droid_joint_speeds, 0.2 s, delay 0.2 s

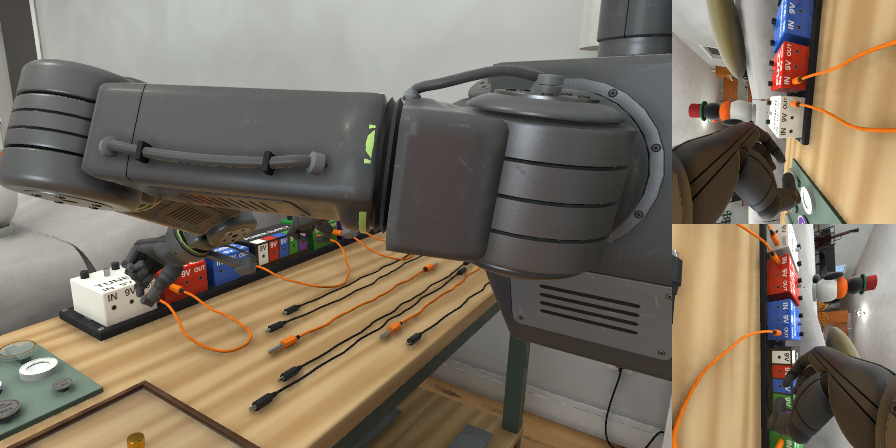R joints 102 42 -124 103 31 -55 49, 621 -232 851, 35 -52 -78, 86 50 5, 7, tips 14 25 90, 15 54 92, 6 37 62, -8 34 55, -18 32 50. L joints 97 28 -116 97 35 -73 56, 622 155 852, 27 58 -77, -93 35 -6, 7, tips 15 -25 90, 15 -53 92, 5 -36 62, -8 -33 56, -18 -33 50. Torso joints 626. Base. Camera -15 512 1135, 59 -77 -25, -79 -61 -1

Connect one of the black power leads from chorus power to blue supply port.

[0.01, 0.41, -0.07, 0.01, 0.02, -0.11, -0.02, 0.90, 0.000, 0.000, 0.000, 0.000, 0.000, 0.000, 0.000, 0.000, 0.000, 0.000, 0.000, 0.000, 0.000, 0.000, 0.000, 0.17, -0.30, -0.32, -0.15, 0.49, -0.25, 0.48, 0.92, 0.000, 0.000, 0.000, 0.000, 0.000, 0.000, 0.000, 0.000, 0.000, 0.000, 0.000, 0.000, 0.000, 0.000, 0.000, 0.001, 0.000, 0.000, 0.00]
